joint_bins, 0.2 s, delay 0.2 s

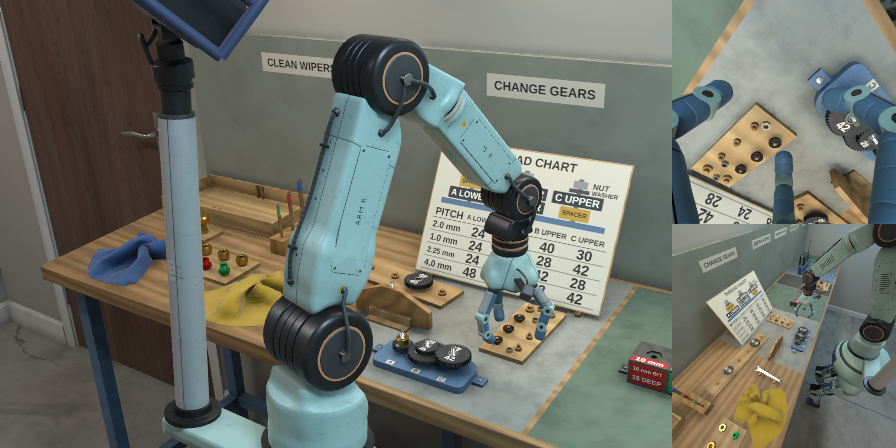R joints 18 10 124 3 40 -123, 352 -115 107, -1 0 -100, -23 97 0, 79, tips 0 -54 147, 37 22 145, -40 23 146. Torso joints 287. Base. Camera -774 -639 863, 72 56 -40, 59 -80 -7

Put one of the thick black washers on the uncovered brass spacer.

120 138 119 127 127 129 80 128 135 122 123 125 128 133 125 127 128 128 128 128
